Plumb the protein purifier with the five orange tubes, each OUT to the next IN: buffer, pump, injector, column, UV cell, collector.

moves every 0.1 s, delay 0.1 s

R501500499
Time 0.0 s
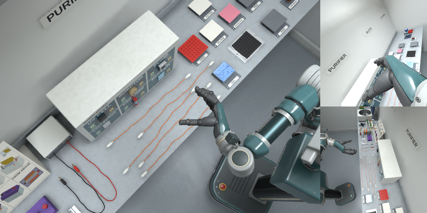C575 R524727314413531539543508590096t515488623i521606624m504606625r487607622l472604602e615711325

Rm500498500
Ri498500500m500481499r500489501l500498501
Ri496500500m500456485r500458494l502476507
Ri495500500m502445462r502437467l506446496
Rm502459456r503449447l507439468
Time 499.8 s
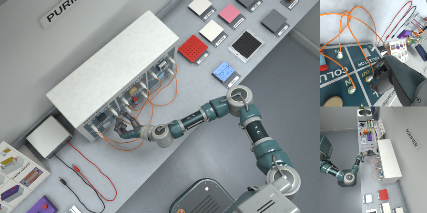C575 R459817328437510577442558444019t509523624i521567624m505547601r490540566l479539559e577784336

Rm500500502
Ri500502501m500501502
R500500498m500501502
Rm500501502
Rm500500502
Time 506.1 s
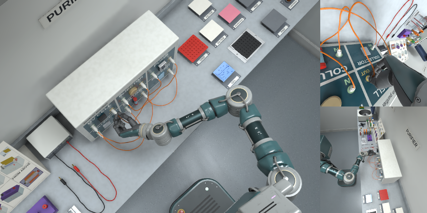C575 R458817329436510576442558443000t514539624i521555626m505550622r490540566l479539559e575783336

R492502511t500500501i501499500m499502502
R493502513t500498501m499502503
R493502513t500497501m499503504
R493501513m500505505
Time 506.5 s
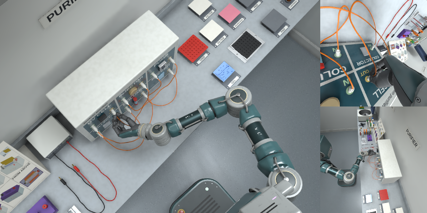C575 R457817329435510576442558443000t514539625i522554626m504549621r490540566l479539559e574783335

Rm501507506
Rt501502500m501511507
Rt501504499m501515507
hold
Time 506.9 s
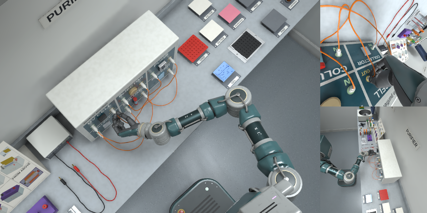C575 R456817330436510576442558443000t515537625i522554626m505548621r490540566l479539559e574783335

hold
hold
R496501508t499495501i499504501m499500501
R501500501t500455500i494538500m501489474
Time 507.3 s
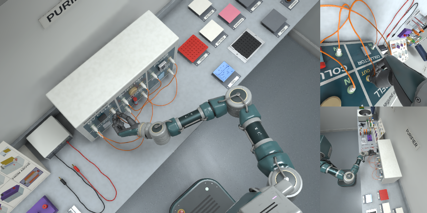C575 R457817330436510576442558443000t515539625i522555626m505550621r490540566l479539559e574783335

R509498490i494533496m501494453
R520492470i494522492
R530482454497501500500t500487498i498499485
R536473448490503499500t500499500i500495495
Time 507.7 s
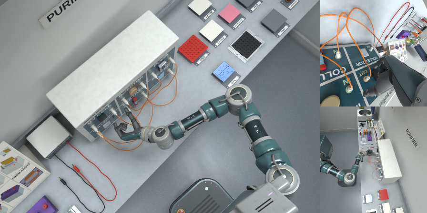C575 R464813320437512576441557443053t515495625i515584619m506544575r490540566l479539559e577784336

R539469452484505498500t500511501i500495502m500500497r500501498l500500499e505491504
R537469463480507498500t500504500i500499495m500499500r500501500l501500500
R532472474479508498500t500505499m500500501
R524478483482507499500t500504495r500500501l500500501
